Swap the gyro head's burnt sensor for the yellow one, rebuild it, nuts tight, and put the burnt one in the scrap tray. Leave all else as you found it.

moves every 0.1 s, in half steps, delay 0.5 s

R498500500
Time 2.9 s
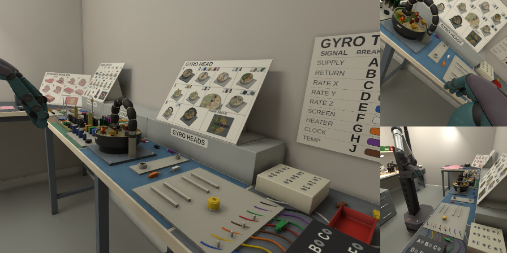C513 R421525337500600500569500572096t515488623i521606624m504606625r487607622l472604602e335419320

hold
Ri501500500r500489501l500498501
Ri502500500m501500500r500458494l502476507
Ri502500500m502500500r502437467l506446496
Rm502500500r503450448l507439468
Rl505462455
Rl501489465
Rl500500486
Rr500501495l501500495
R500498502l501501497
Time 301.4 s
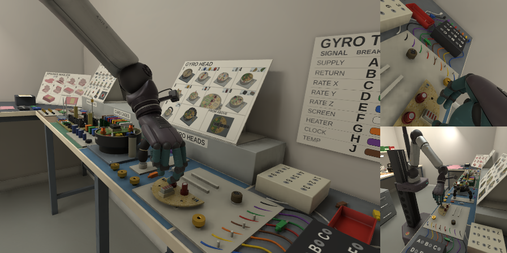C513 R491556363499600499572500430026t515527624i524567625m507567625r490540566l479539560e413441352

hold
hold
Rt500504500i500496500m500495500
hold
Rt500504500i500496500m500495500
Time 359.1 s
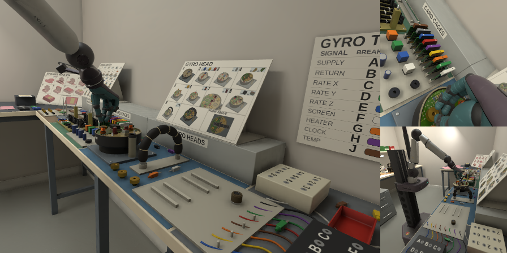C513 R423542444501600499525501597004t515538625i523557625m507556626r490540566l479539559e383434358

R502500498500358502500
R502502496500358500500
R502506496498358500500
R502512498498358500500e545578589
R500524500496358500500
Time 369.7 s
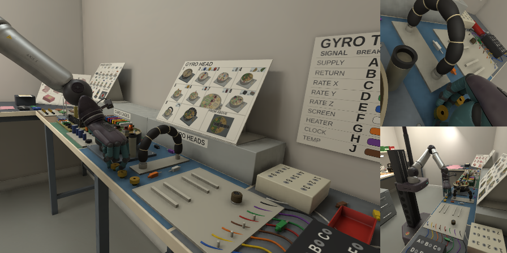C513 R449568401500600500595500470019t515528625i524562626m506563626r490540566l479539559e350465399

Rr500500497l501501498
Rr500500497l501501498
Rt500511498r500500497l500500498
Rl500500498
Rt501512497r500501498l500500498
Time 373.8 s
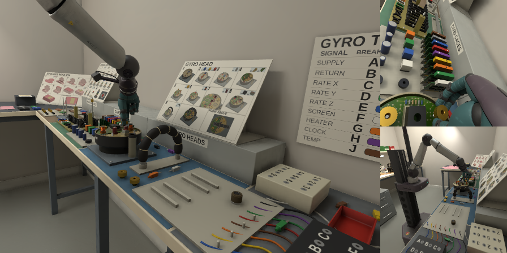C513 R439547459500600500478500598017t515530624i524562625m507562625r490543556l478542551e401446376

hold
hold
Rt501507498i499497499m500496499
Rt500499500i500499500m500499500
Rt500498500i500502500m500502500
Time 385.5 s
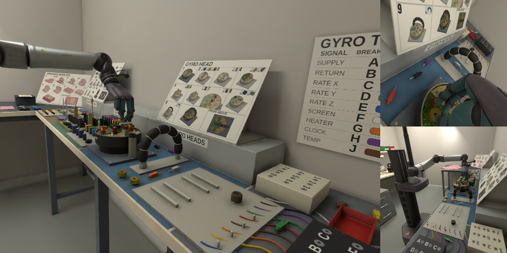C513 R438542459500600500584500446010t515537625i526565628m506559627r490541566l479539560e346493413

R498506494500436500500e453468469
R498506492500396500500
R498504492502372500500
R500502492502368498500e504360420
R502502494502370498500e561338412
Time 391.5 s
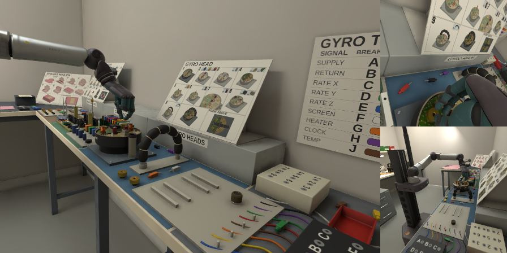C513 R438541459499600500600501497004t515537625i523557626m506557626r490541566l479539560e340485407

R502490500504392498500
R502488500504390498500
R502488502504384500500
R502492500504374502500e610522507
R504494500504368502500e603542531
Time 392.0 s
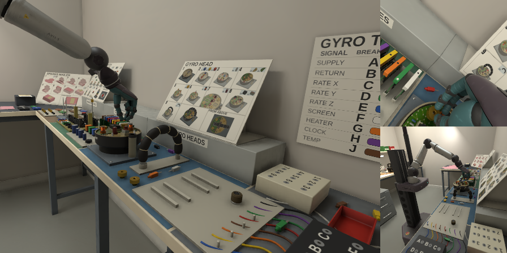C513 R439543457499600498565502576004t515537625i523557626m506557626r490541566l479539560e360451388

R504496500504364502500
R504498500502364502500
R502500498500362502500
R502504498500362502500e574598566
R502508498500364502500
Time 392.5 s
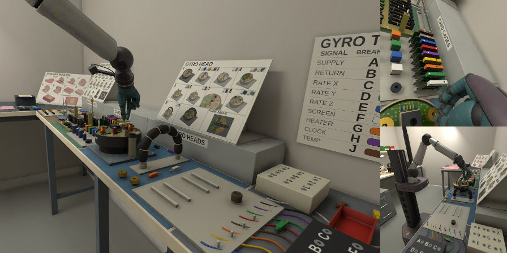C513 R439542458501600499484501599004t515537625i523557626m506557626r490541566l479539560e389444379

R502518498498364502500
R500528498498366500500
R500530498498428502500
R500522496498518502500e500502502
R502510492498592500500
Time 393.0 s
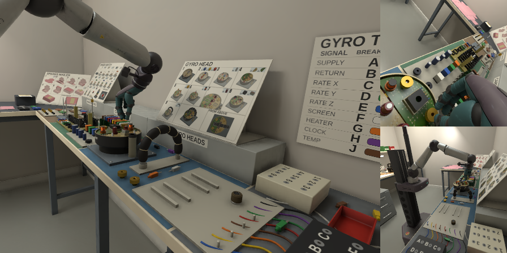C513 R439542459501600501407501538004t515537625i523557626m506557626r490541566l479539560e408459389

R504510494500626500500
R504510494500636500500
R504510494500638500500i501502501e446408442
R502510494500638500500i501503501e430416446
R502510494500638500500m501500500e419424450
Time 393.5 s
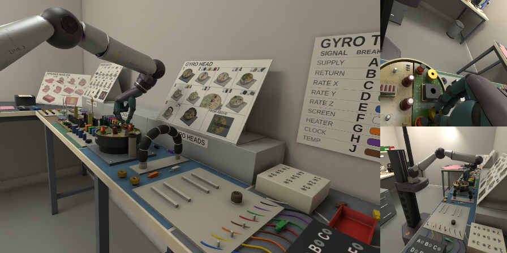C513 R439546459500600500401500488004t515537625i523555625m506556625r490541566l479539560e414475399

R500510492500638500500i501504501e413434455
R500510492498638500500i501505502m501501501e407448465
R500510492498632500500t500500499i501506502m500502501e403464479
R498510492498622500500e396482499
R498512492498614500500i501507502e379506526
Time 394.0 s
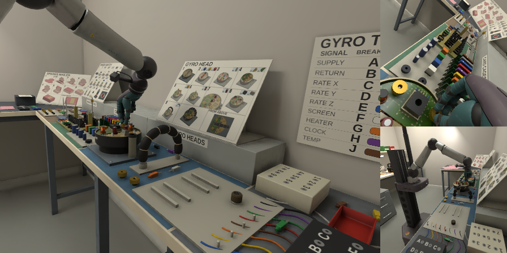C513 R439546459500600501436500577002t515537625i523553624m506555625r490541566l479539560e405455387

R498514494498608500500m500501501e354536554
R498514496498604500500e328574577
R496514496498604500500i501506502e315618593
R496514496498608500500i501507502
R496512498498614500500
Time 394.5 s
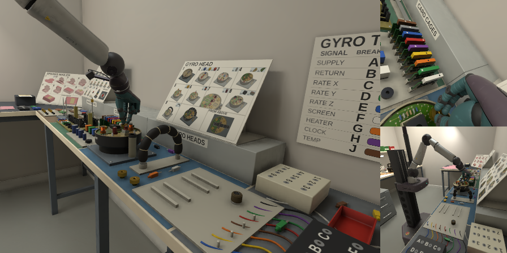C513 R439546458500600500529500596003t515537624i524555625m507557625r490541566l479539560e385444380

R496512500496622500500m500501502
R496512500496630500500i501507503
R496512500496636500500i501508503e510654576
R498506500498628500500m500502501e552610567
R500482500498590500500
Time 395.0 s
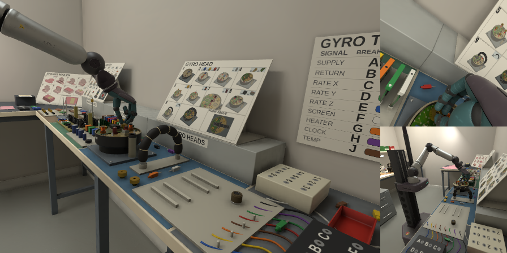C513 R439546458499600501588500547003t515537624i523555625m507556625r490541566l479539560e350460395

R502462500i502507502
R502458498i501504500m500499500
Ri500496498
Ri499494498m500499499
Rt500500501
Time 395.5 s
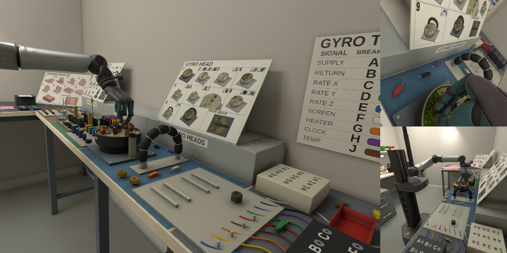C513 R438546459500600501590500456005t515537624i523556626m506557626r490541566l479539560e341494411

hold
R500500496500490500500
R500504496500450500500e461484479
R498508494500408500500
R498506492500378500500
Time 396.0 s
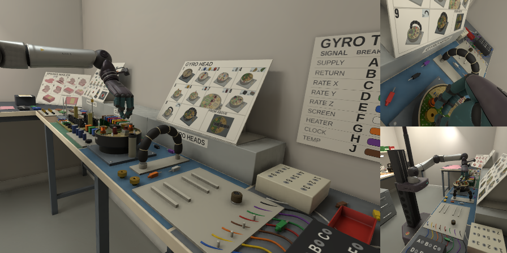C513 R438540459500600500584500446005t515537624i524558626m506556625r490541566l479539560e346494413

R500502492502368500500
R502500492502370498500
R502500494502376498500e589328411
R502500494502382498500
R502498496504386498500
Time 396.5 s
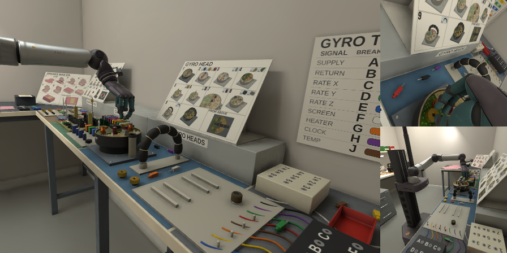C513 R438542459499600500597501477004t515537625i524557625m506557625r490541566l479539560e342490410

R502494498504388498500e673398411
R502490500504388498500
R502488502504386500500
R504490502504380500500e622500486
R504492500504372502500e608524513
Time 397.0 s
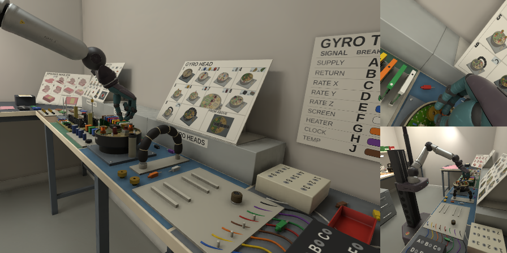C513 R439543458498600498576502565004t515537625i524557625m506557625r490541566l479539560e352457393

R504494500504366502500e601544533
R504496500504364504500
R504498498502364504500
R502500498500364502500e584586560
R502504498500364502500
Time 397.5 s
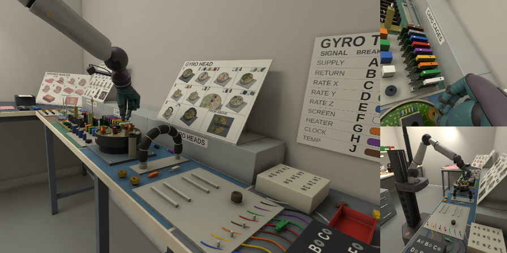C513 R439542458501600498500502600004t515537625i524557625m506557625r490541566l479539560e384444380

R502510498500362502500
R502522498498364502500
R500530498498374502500e524614569
R500528496498446502500
R500518496500534502500
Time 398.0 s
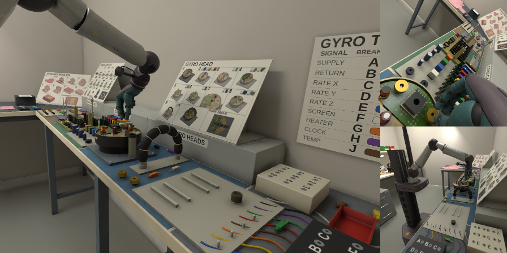C513 R439542459501600500415501553004t515537625i524557625m506557625r490541566l479539560e404456388

R502510494500602500500
R502510494500630500500e472410445
R502510494498636500500e454408443
R502510494498638500500e440412446
R502510494500638500500i500503502e430418446
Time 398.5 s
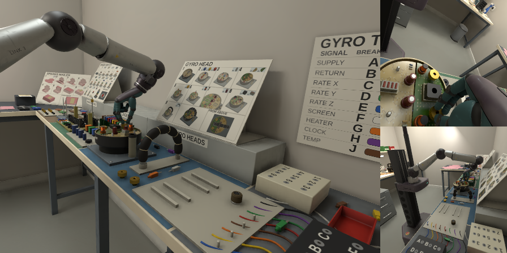C513 R439546459500600500402500478004t515537625i524556625m506557625r490541566l479539560e413477401

R502510494500638500500i501504501m500501501e421426450
R502510492500638500500t500501499i501505502e411436457
R500510492498638500500i501506502e405450467
R500510492498630500500i501507502e401466481
R498512492498622500500i501507502e392488501
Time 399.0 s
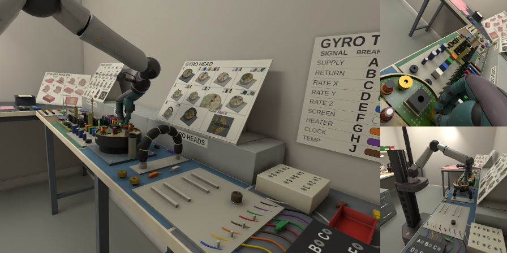C513 R439546459500600500425500566002t515537625i523554624m506556625r490541566l479539560e406459390

R498514492498612500500i501507502m500501501e375514528
R496514494498608500500i501507502e350546556
R498516496498604500500e328584579
R498514496498606500500i502507502e317628593
R496514498498608500500m500501502
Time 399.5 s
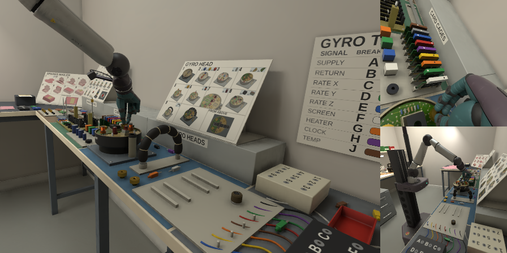C513 R439546458499600500515500599002t515538624i523554625m506556625r490541566l479539560e387445381

R496512498496616500500i502508503
R496512500496624500500
R496512500496632500500
R496512500498636500500i502508502e522644571
R498502500498622500500i502508502
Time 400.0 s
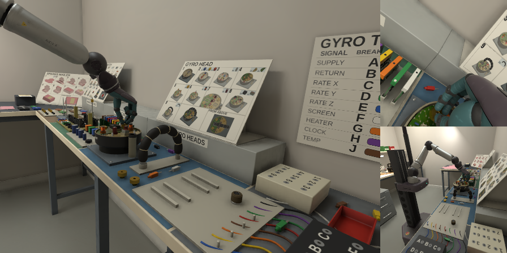C513 R439546458499600501582500558002t515538624i523555625m506556625r490541566l479539560e356455392

R500478500498580500500i502508502
R502460500498538500500
R500460498i500499500m500499500
Ri499494499m500499499
R500492498t500499501i498494498
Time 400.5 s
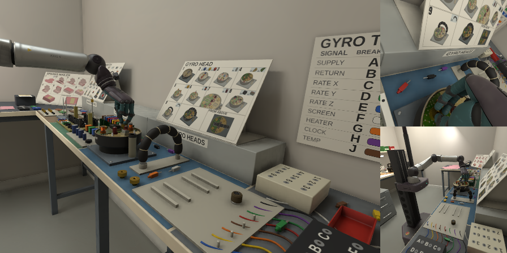C513 R438546459500600501595500469003t515538624i524556626m506557626r490541566l479539560e339491409

R502498498
Ri499498499
hold
R500500496500498500500
R500502496500464500500
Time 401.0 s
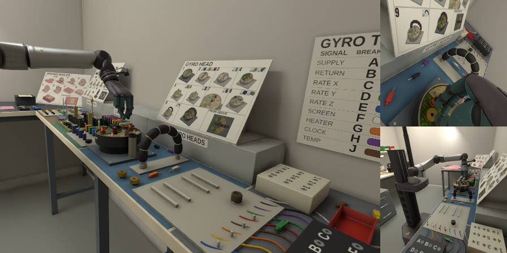C513 R438541459500600500584500446005t515538624i525559627m506556626r490541566l479539560e346495413

R498508494502418502500e443460462
R498506492502382502500
R498504492502368500500
R502500492502370498500
R502502494502374498500
R504500494502382498500e621330408
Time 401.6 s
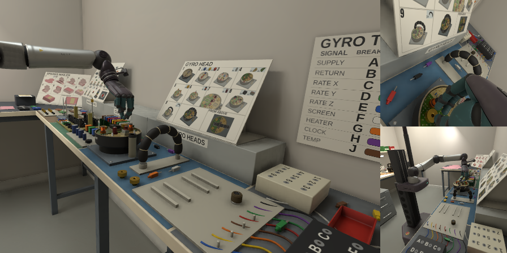C513 R439541459500600500590500456004t515537625i523556625m506556626r490541566l479539560e345494413

R502498496504386498500
R502494496504388498500e669384411
R500490498504388498500
R502488500504386498500
R502490502506382500500e625492478
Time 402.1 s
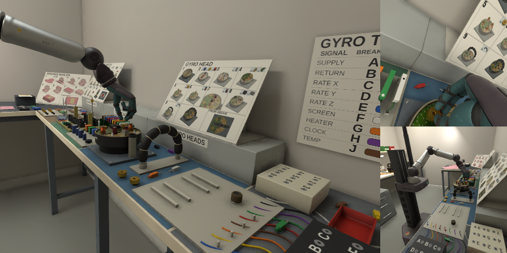C513 R438543458498600499588502547004t515537625i523556625m506556626r490541566l479539560e343468398

R504492502506374502500e612518507
R502494500504368502500e605538529
R502496500502364502500
R502496498502362502500
R504498498502362502500e588582557
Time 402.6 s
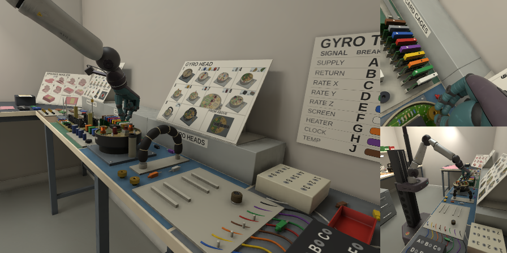C513 R439543458500600498524502597004t515537625i523556625m506556626r490541566l479539560e377445381

R504502498500364502500
R502508498500364502500
R500518498498364502500
R500528498498364502500e532620569
R500528498498420502500
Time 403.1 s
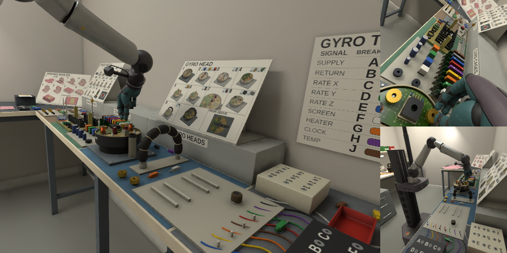C513 R439542459501600500432501573004t515537625i523556625m506556626r490541566l479539560e399452386

R500522498498508502500
R502510494500586500500
R504510494500624500500m500501500e476414449
R502510494500636500500e456406445
R502510494498638500500i501503501e442410446
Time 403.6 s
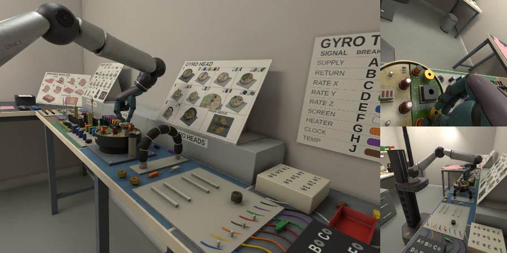C513 R439546459500600501402500481004t515537625i523556625m506556626r490541566l479539560e412473399

R502510494500638500500e432416446
R502510492500638500500e422424448
R500510492500638500500t500501499i501505502e413434455
R500510492498638500500m500502501e407446463
R498510492498632500500i501506502e403462475
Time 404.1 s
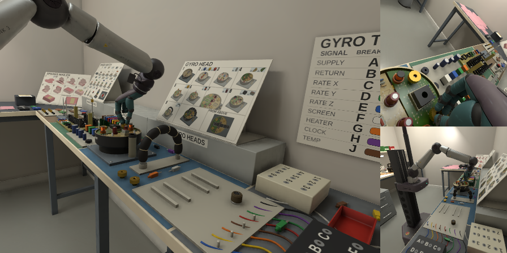C513 R439546459500600500410500544003t515537625i523554624m506556625r490541566l479539560e409464394

R498512492498624500500i501507502e398480493
R496512492498614500500i501507502m501501501e383504519
R496514494498608500500i501507502e359536546
R496514496498604500500e336574571
R496514496498604500500e320616587
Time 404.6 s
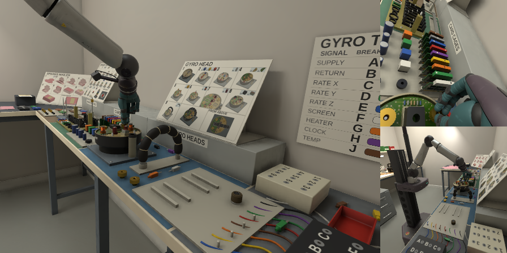C513 R439546459500600500491500600002t515538624i523553624m506556625r490541566l479539560e392448384

R496514498498606500500i501507503m500501502e327654593
R496512498498610500500e355680588
R496512500496618500500e398692583
R496512500496628500500i502508502e452682577
R496514500496634500500i502508502e506654572
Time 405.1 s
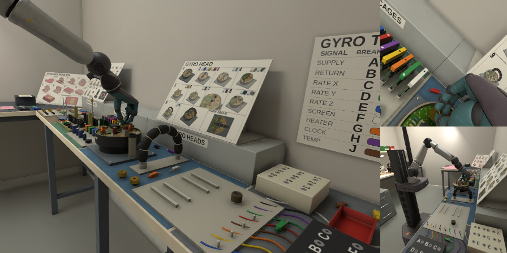C513 R439546458499600501568500573003t515538624i523555625m507556625r490541566l479539560e365450388

R498510500498632500500m500501501e552614565
R500488500498598500500i502508502
R500462500m499501501
R500456498i501506501
Ri499496499m500499499
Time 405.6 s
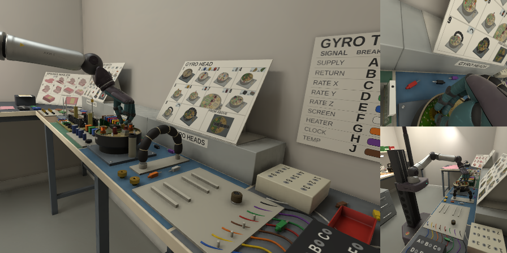C513 R438546458500600501600500496003t515538624i523555626m507556626r490541566l479539560e338484405

R500488498500502502500i499494498
Ri499494498
hold
R500500496500494500500
R500504494500458500500
